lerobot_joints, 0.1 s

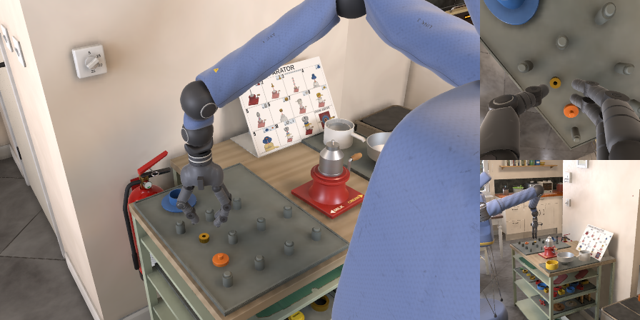R joints 109 -7 -119 94 -58 17 -56, 666 237 88, -1 -2 -100, -40 -92 2, 40, tips 0 -32 177, 15 31 179, -15 30 178. Torso joints 664. Base. Camera -289 521 849, 80 -33 -51, -39 -92 -3
{"j1.pos": 109.2, "j2.pos": -6.9, "j3.pos": -119.3, "j4.pos": 93.7, "j5.pos": -58.2, "j6.pos": 17.3, "j7.pos": -56.0, "grip.pos": 26, "thumb_x.pos": 0.0, "thumb_y.pos": -31.6, "thumb_z.pos": 176.9, "index_x.pos": 15.2, "index_y.pos": 30.8, "index_z.pos": 178.6, "middle_x.pos": -15.2, "middle_y.pos": 30.4, "middle_z.pos": 178.2, "t1.pos": 663.7, "forward.pos": 0.0, "left.pos": 0.0, "turn_left.pos": 0.0}

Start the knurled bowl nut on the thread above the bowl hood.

{"j1.pos": 108.0, "j2.pos": -8.1, "j3.pos": -119.9, "j4.pos": 92.6, "j5.pos": -56.8, "j6.pos": 16.2, "j7.pos": -57.7, "grip.pos": 26, "thumb_x.pos": 0.0, "thumb_y.pos": -31.9, "thumb_z.pos": 177.0, "index_x.pos": 15.2, "index_y.pos": 30.9, "index_z.pos": 178.7, "middle_x.pos": -15.2, "middle_y.pos": 31.1, "middle_z.pos": 178.2, "t1.pos": 664.3, "forward.pos": 0.0, "left.pos": 0.0, "turn_left.pos": 0.0}
